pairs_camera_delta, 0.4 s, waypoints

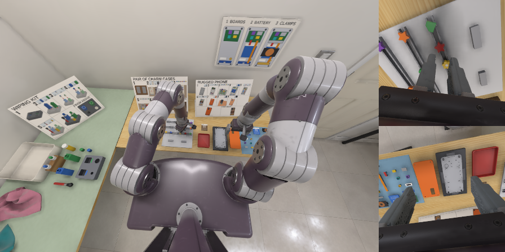R 264 44 725, 0 49 87, -100 -5 3, 94. L -49 38 952, -1 48 88, -57 72 -40, 24. Base. Camera 1706, 0 -48 -88

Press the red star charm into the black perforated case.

R: position x=+0 y=+0 z=+0 | L: position x=+23 y=+12 z=+6 rotation rx=-0.1 ry=-4.3 rz=-9.0
